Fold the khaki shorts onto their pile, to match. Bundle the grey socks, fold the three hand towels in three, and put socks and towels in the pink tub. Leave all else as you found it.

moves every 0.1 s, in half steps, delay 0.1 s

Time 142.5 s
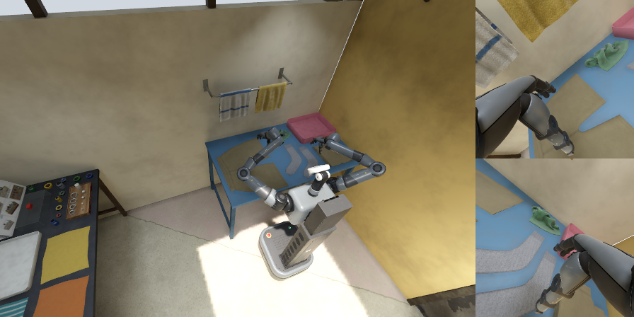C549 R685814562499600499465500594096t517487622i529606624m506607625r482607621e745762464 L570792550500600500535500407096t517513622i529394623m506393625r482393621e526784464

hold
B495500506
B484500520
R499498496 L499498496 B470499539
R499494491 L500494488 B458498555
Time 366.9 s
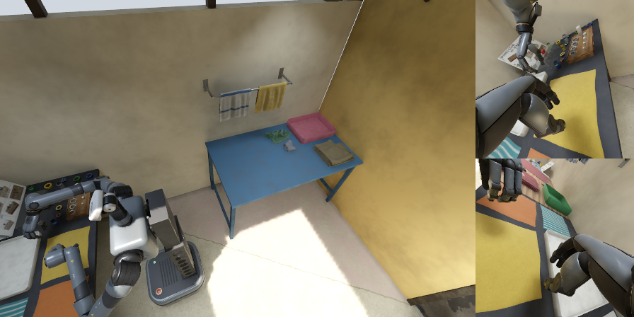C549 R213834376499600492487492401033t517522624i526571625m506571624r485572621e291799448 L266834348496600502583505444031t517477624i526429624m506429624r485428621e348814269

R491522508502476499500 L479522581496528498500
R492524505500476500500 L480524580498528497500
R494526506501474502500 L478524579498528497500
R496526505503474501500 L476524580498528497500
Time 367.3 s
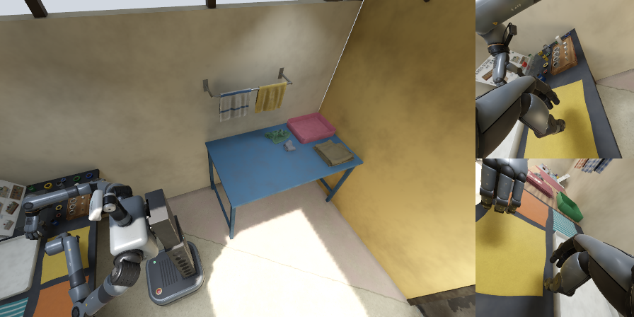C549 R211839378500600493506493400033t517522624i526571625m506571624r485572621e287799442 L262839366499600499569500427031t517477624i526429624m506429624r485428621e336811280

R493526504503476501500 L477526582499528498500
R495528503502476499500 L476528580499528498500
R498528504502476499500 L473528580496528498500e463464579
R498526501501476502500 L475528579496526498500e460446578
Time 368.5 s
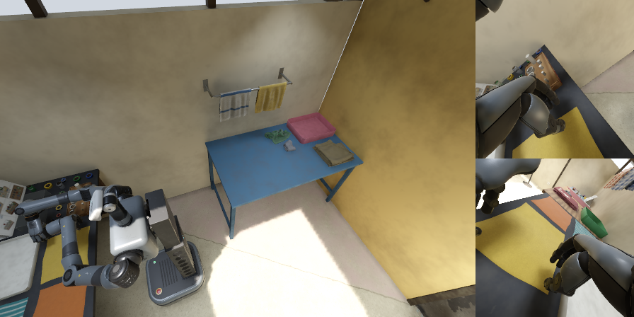C549 R210850379502600495538495408033t517522624i526571625m506571624r485572621e280796428 L252850396502600495538495408031t517477624i526429624m506429624r485428621e320794312

R499520503 L499518506e498496508
R499532503 L498530508e497490514
R499542503 L497540507e496490517
R498544501 L498546504e499494517
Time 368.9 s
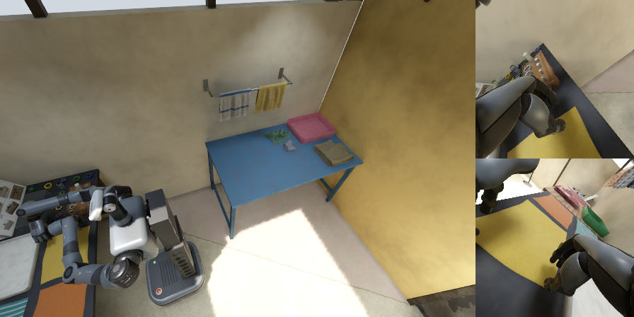C549 R210855380502600495538495408033t517522624i526571625m506571624r485572621e280797427 L251855398502600495538495408031t517477624i526429624m506429624r485428621e319793314

R498542501 L499544503e501496516
R500534500 L500534500e500498514
R500526500 L500524500e501500509
L500512500
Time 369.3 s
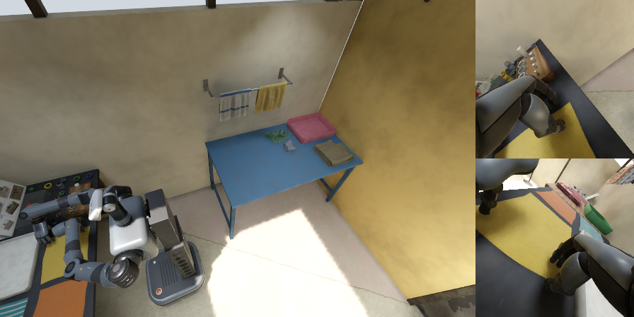C549 R210864380502600495538495408033t517522624i526571625m506571624r485572621e280798422 L251864398502600495538495408031t517477624i526429624m506429624r485428621e319792317

hold
R501502502
hold
Li500499501
R500502500
L500502500
L498504501
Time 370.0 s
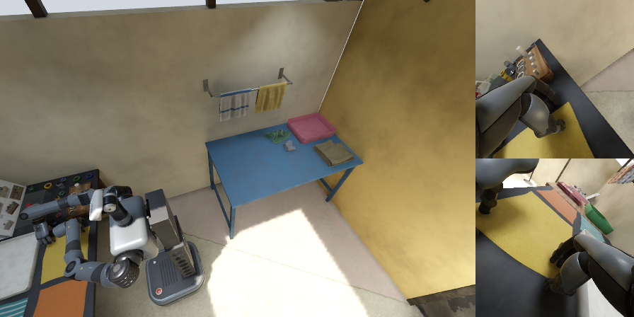C549 R210865380501600495538495408032t517522624i526571625m506571624r485572621e280799421 L251864398502600495538495408032t517478624i526429625m506429624r485428621e319792318

hold
Li500498500
hold
Li500497500
R500504500 L500504500
R500506500t501500500 L500506500
R500508500 L500508500e498494504
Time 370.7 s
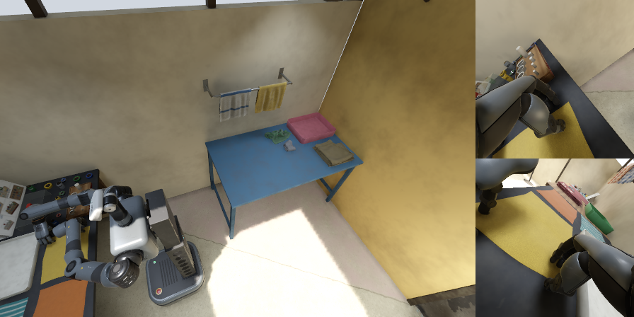C549 R210865380501600495538495408033t517522624i526571625m506571624r485572621e280799421 L251865398502600496538495408031t517478624i526430624m506429624r485428621e320792318

Li500497501
Li500496501
Rt501501500
hold
R500508500t500505500i499494500m500495500r500495500 L499508498t500495500i500503500m500505500r500506500
R501508497 L501508497i500504500
